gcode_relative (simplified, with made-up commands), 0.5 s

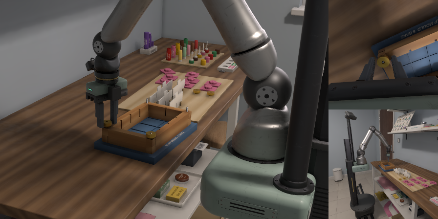R 482 -6 83, 0 0 -100, -41 -91 0, 36. Base. Camera -169 1185 639, 35 -87 -36, -92 -38 4

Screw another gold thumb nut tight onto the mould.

G91 G1 X0.3 Y0.1 Z-0.1 A-0.1 B0.0 C61.0 S36.3
